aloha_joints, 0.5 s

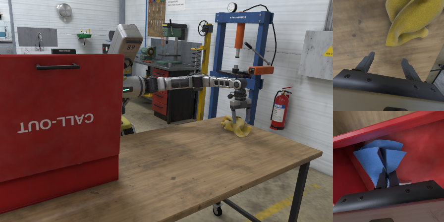R joints 91 84 -87 124 -88 93 -50, 334 -343 52, 1 0 -100, 100 1 1, 7. L joints 106 63 -102 57 92 -86 -26, 512 547 105, 16 6 -98, 32 94 11, 76. Torso joints 289. Base. Camera 1470 -650 573, -78 55 -28, 56 83 5
[1.852, 1.107, -1.782, 0.994, 1.613, -1.503, -0.459, 0.69, 1.586, 1.460, -1.518, 2.172, -1.535, 1.623, -0.871, 0.06, 0.289, 0.000, 0.000, 0.000]

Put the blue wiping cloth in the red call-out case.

[1.850, 1.107, -1.780, 0.993, 1.612, -1.504, -0.459, 0.69, 1.652, 1.436, -1.658, 2.145, -1.563, 1.560, -0.875, 0.04, 0.289, 0.000, 0.000, 0.000]
